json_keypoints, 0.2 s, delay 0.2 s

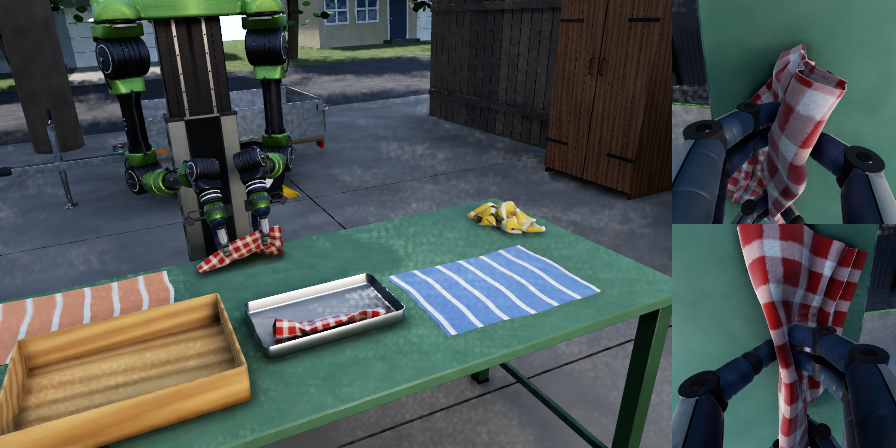R 439 -54 54, -2 10 -99, -100 3 2, 6, tips 0 -11 144, 12 12 146, -12 12 146. L 437 61 61, -2 0 -100, 100 0 -2, 0, tips 0 7 143, 12 -8 144, -12 -10 146. Base. Camera 1791 -231 673, -86 33 -39, 38 92 -5
{"right": {"points": [440.6, -66.3, 173.7, 451.3, -54.1, 54.1, 425.7, -53.3, 54.6], "thumb": [0.0, -11.0, 144.0], "index": [11.5, 11.8, 145.8], "middle": [-11.5, 11.7, 145.6]}, "left": {"points": [440.0, 60.9, 180.6, 447.2, 61.2, 60.4, 427.2, 61.2, 60.9], "thumb": [0.0, 6.5, 142.7], "index": [11.5, -7.7, 144.5], "middle": [-11.5, -9.7, 145.7]}, "base": [0.0, 0.0, 0.000]}

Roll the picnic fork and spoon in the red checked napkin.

{"right": {"points": [441.2, -66.6, 203.9, 450.5, -54.3, 84.3, 427.6, -53.6, 84.8], "thumb": [0.0, -9.1, 144.0], "index": [11.5, 10.2, 145.8], "middle": [-11.5, 11.3, 145.5]}, "left": {"points": [440.9, 61.4, 208.9, 448.3, 61.7, 88.7, 428.0, 61.6, 89.2], "thumb": [0.0, 4.7, 141.9], "index": [11.5, -4.7, 143.5], "middle": [-11.5, -5.4, 143.6]}, "base": [-0.2, -0.1, 0.000]}
